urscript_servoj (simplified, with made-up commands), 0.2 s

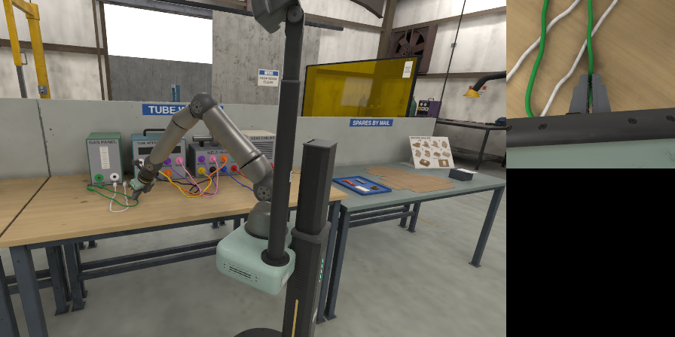R joints -7 40 -1 101 -18 4 20, 691 69 17, 57 4 -82, 7 -100 0, 4. Torso joints 519. Base. Camera -348 832 530, 46 -84 -28, -87 -49 5
servoj([-0.1234, 0.6956, -0.0110, 1.7696, -0.3065, 0.0707, 0.3490])
rq_move(246)
set_torso([0.519])
set_base([0.000, 0.000, 0.0000])

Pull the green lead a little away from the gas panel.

servoj([-0.1321, 0.6797, -0.0202, 1.7964, -0.3046, 0.0590, 0.3518])
rq_move(255)
